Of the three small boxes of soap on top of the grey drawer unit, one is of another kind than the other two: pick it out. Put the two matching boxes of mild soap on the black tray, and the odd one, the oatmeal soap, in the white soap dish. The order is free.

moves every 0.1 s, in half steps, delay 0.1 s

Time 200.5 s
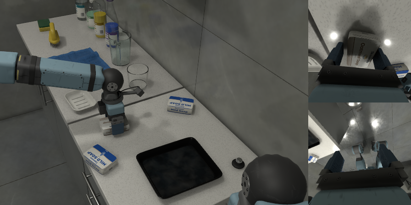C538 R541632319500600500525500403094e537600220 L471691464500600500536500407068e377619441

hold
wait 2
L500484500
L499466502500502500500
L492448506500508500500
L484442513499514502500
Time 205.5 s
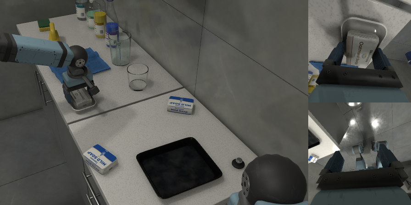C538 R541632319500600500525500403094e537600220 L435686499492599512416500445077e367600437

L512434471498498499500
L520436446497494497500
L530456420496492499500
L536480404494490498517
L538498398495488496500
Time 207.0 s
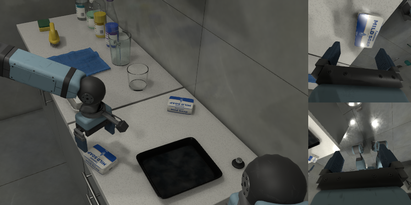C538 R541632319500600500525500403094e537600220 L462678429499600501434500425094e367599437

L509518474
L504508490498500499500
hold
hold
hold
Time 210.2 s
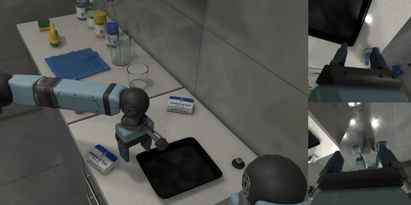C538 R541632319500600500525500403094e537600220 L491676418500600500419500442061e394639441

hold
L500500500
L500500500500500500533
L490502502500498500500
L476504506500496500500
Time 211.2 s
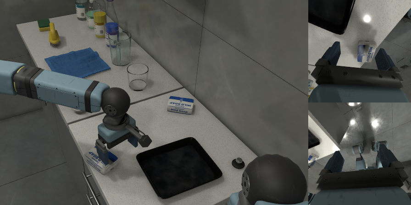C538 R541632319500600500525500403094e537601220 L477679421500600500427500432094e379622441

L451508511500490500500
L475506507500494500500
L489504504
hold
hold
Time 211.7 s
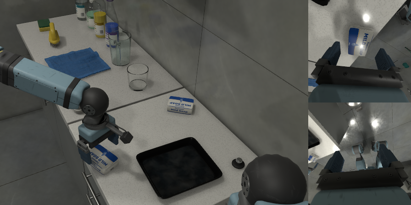C538 R541632319500600500525500403094e537601220 L465681423501600500434501425094e370605439

L502502501
L502512501
L502524501
L503536503
L502542501
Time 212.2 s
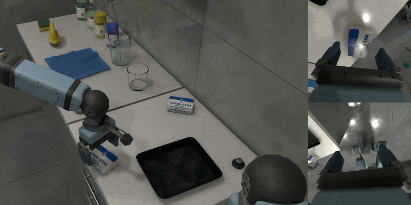C538 R541632319500600500525500403094e537601220 L465683423500600500434500425094e371607439

L500536500499500502500
L500524500
L500512500
L500504500
hold
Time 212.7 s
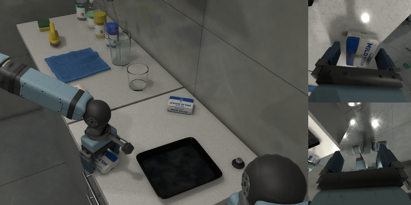C538 R541632319500600500525500403094e537601220 L465691424499600500434500425094e373611440

L500500500500500500465
hold
hold
hold
hold
hold
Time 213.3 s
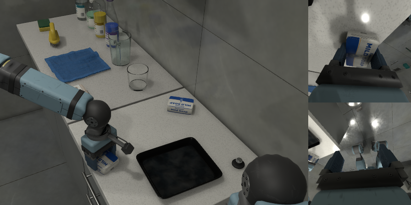C538 R541632319500600500525500403094e537601220 L465691424500600500434500425063e373611440

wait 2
L500484500
L503466500
L517446496500504500500
L533436492500508500500
L560446486500514500500
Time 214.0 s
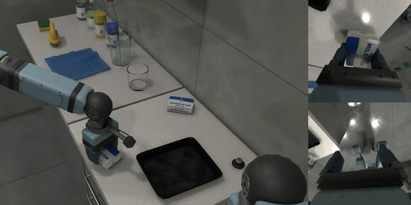C538 R541632319500600500525500403094e537601220 L468683423500600500433500426063e372610440

L584466480500522500500
L596484475500524500500
L599496474500524500500e605616495
L599502474501526498500
L598508476501526498500
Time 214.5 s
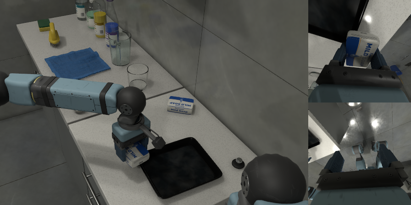C538 R541632319500600500525500403094e537600220 L492676418499600500419499442063e392638441

L591516478500522500500
L579520479500520500500
L557520483501514498500
L533520492
L515514497
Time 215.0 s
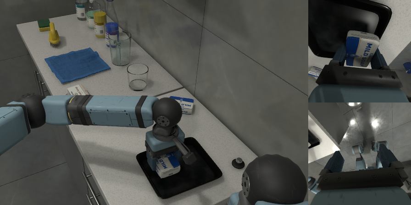C538 R541632319500600500525500403094e537600220 L512680412499600500410499457063e417653436

hold
hold
hold
R500500500
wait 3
L499512502
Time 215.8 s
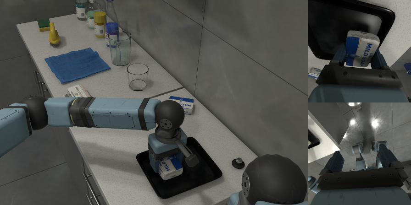C538 R541632319500600500525500403094e537601220 L514682412500600500410500457063e418654435

L499524502
L497532500
L500532500
L500526500
L500520500
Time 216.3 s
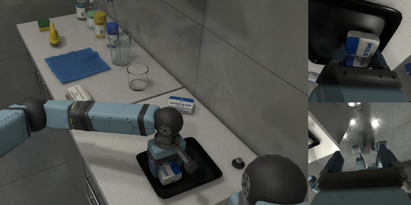C538 R541632319500600500525500403094e537601220 L513688413500600500410500457063e417656435

hold
L500502500
hold
hold
L500500500498500499514
hold
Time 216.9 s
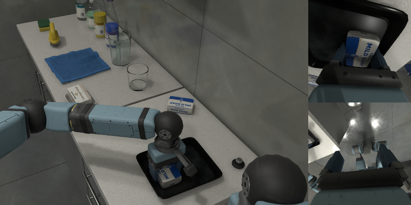C538 R541632319500600500525500403094e537601220 L513691412500600500410500457063e417657434

hold
hold
hold
hold
L500492500
L500478500
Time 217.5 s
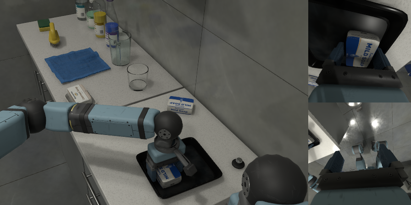C538 R541632319500600500525500403094e537601220 L513691412500600500410500457077e416657434

L501458508
L503438521500496500500
L509436542498488499500
L515450568494476498500
L519470588493470496500
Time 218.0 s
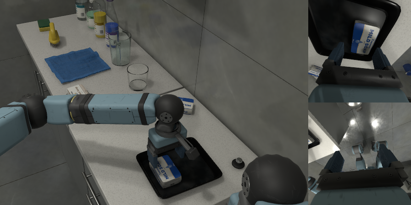C538 R541632319500600500525500403094e537601220 L514678418501600499412500453077e417653436

L521486595495468496500
L521494595495466496517
L521500595494466495500
L521504598495466493500
L523504599497466495500
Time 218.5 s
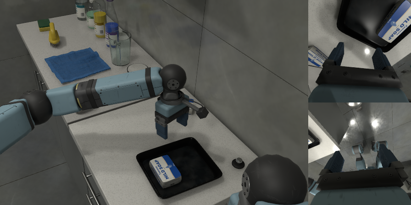C538 R541632319500600500525500403094e537601220 L519674443506600493430499428077e420650436

L523504596497466495500
L521504598498464493500
L521506598499464492500
L523506599499466492500
L524510595498468493500
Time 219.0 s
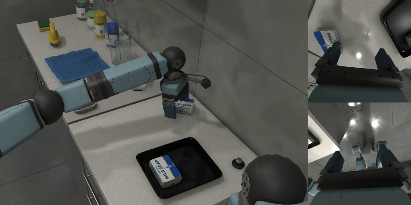C538 R541632319500600500525500403094e537600220 L525675470514599493458499409094e428649434

L522516588500472494500
L516520570501480496500
L510522546503490497500
L506516524501496498500
L502508510
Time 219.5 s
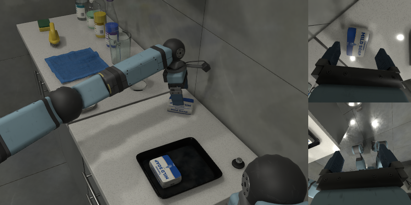C538 R541632319500600500525500403094e537601220 L529679491520598495478499402094e443643430

hold
hold
hold
hold
L503500500
hold
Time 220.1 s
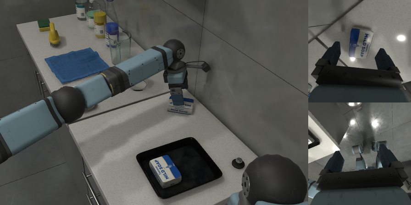C538 R541632319500600500525500403094e537601220 L529680493520598495479500402094e444643430

hold
hold
L501512498
L501524498
L503536500
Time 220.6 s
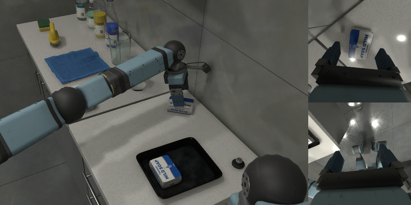C538 R541632319500600500525500403094e537601220 L530682492520598495479500402094e445643429

L503540500
L503536500
L503526500
L500512500
hold
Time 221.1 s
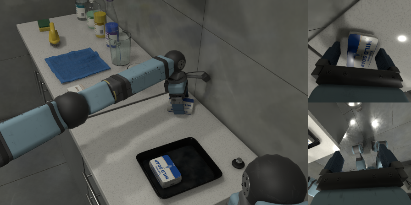C538 R541632319500600500525500403094e537601220 L531691492520598495479500402094e447646428

L500500500501500498466
hold
L500500500500500500500
hold
hold
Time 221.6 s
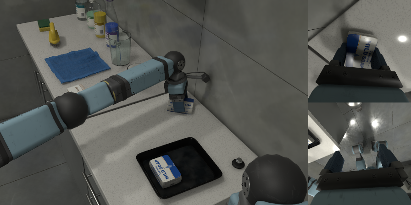C538 R541632319500600500525500403094e537601220 L530691492521598496479500402062e446646428

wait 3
L500482500
L500462497
L500442479500506500500e476488516
L502434454500512500500
L502446430500524500500
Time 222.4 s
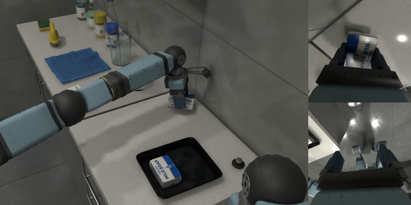C538 R541632319500600500525500403094e537600220 L531683490521598495477500403063e443645430

L505466412499534502500
L504484403499538502500
L506492402499538502500
L504494400497538500500
L504496400498538499500
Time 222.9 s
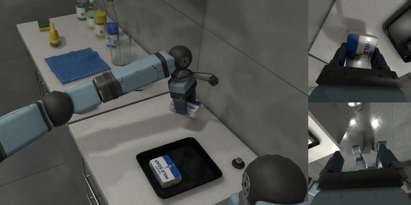C538 R541632319500600500525500403094e537600220 L532674467518598490450501414063e434649432

L503500402498538499500e487512502
L503502405499538502500
L503502405499538502500
L503506405500538500500
L501516411500536500500
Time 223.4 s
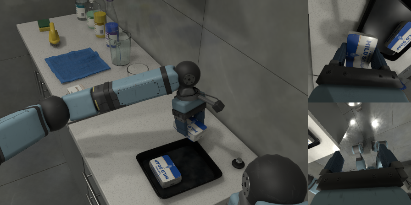C538 R541632319500600500525500403094e537601220 L534674440513598484422500437063e432653432

L501522419497532500500
L500526442497520500500
L499526465500510500500
L499516483
hold
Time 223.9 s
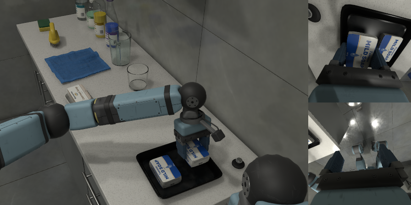C538 R541632319500600500525500403094e537601220 L534680422509598481410500457063e432658430

hold
hold
hold
L499510502
L499524502
L502532501
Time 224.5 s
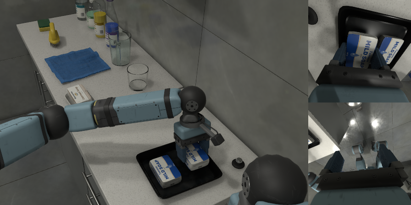C538 R541632319500600500525500403094e537601220 L534683421509598481410500457063e432658430

L503532500
L500526500
L498520499
hold
hold
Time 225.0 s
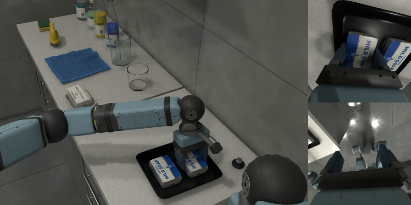C538 R541632319500600500525500403094e537601220 L534690421509598481410500457063e431661429

L500498500
hold
L500500500500500500514
hold
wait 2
L500498500
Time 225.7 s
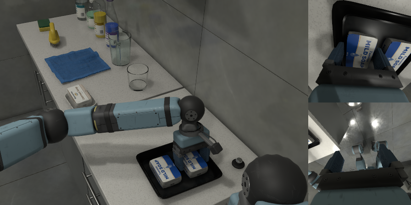C538 R541632319500600500525500403094e537601220 L534690421509598481410500457077e431661429

L500484500
L500466500
L496440499
L491418495
L481406489
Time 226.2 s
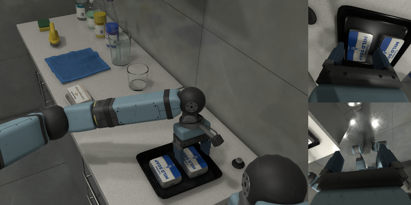C538 R541632319500600500525500403094e537601220 L533680421509598481410500457077e432659430

L470408482500500500517
L460418476e476456524
L453436472e465450528
L460470476e467472519
L475504483
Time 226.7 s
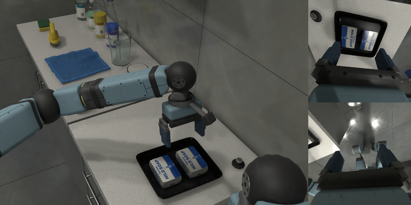C538 R541632319500600500525500403094e537601220 L523658415510598482410501457094e427648435

L488514492
hold
hold
hold
hold
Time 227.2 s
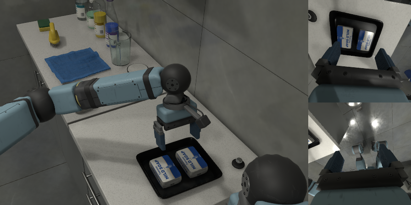C538 R541632319500600500525500403094e537601220 L521660413509598481410500457094e423648436

L500502500
hold
hold
hold
hold
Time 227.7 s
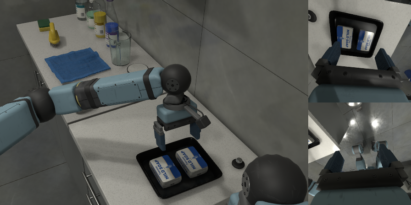C538 R541632319500600500525500403094e537601220 L521660413509598481410500457094e423648436

hold
hold
hold
hold
hold
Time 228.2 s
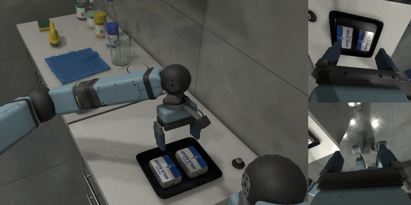C538 R541632319500600500525500403094e537601220 L521660413509598481410500457094e423648436

done
